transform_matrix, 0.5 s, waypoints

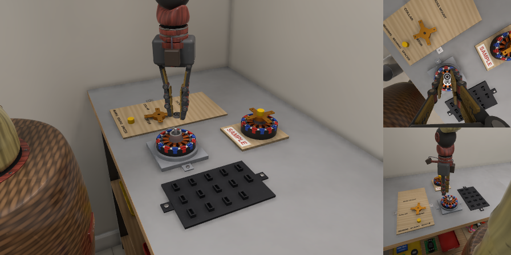R 407 222 107, 0 1 -100, 97 -24 0, 19. Camera 335 -479 471, 13 85 -51, 99 -16 -1
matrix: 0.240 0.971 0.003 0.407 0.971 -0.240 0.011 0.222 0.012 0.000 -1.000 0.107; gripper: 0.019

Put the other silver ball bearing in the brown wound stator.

matrix: 0.238 0.971 0.000 0.399 0.971 -0.238 -0.002 0.191 -0.002 0.000 -1.000 0.097; gripper: 0.000
